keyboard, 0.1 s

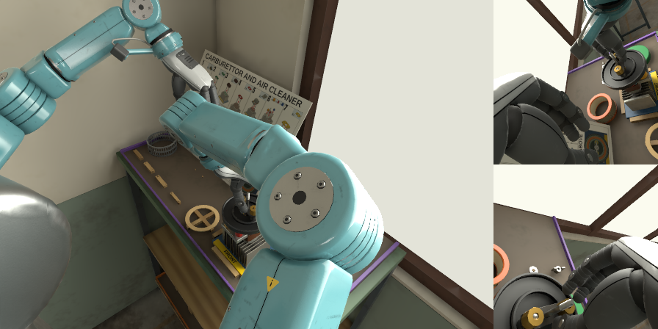R 32 451 408, 3 100 -2, 98 -4 -18, 25, tips 15 27 125, 24 66 125, 7 67 125. L -96 355 580, 0 100 0, -93 0 36, 20, tips 15 -29 124, 24 -64 125, 6 -64 125. Base. Camera 620, 2 64 77, 100 -4 0

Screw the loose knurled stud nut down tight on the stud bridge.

R> d1 r5 q4 x2 index 0 -1 0
